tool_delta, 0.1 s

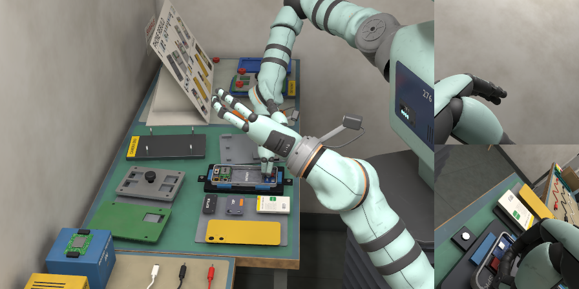R 96 854 1204, 0 100 0, -14 0 -99, 0, tips 14 35 90, 16 42 91, 5 36 56. L 28 421 798, -37 -17 91, 83 39 41, 81, tips 13 10 103, 18 -89 104, 3 -89 105. Base. Camera 872, -2 53 85, 100 4 0

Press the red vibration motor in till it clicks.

R497498487500500500501t505525478i506477477m500500499 L501501502500500500500 B500500500
